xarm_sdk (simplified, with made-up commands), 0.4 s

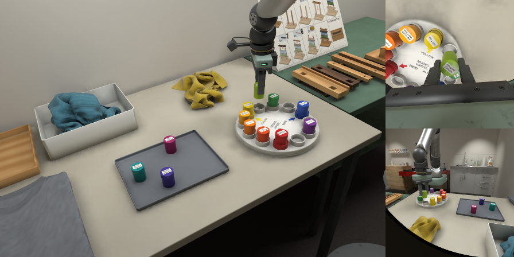R 152 -512 869, 0 -1 -100, -50 -86 1, 33. Base. Camera 715 156 1361, -34 -73 -60, -87 48 -9
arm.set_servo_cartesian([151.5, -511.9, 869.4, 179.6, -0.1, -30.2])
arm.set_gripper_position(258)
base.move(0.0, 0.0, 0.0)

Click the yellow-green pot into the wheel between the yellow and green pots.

arm.set_servo_cartesian([152.2, -511.2, 829.6, 179.6, -0.1, -30.2])
arm.set_gripper_position(0)
base.move(-0.1, 0.0, 0.0)
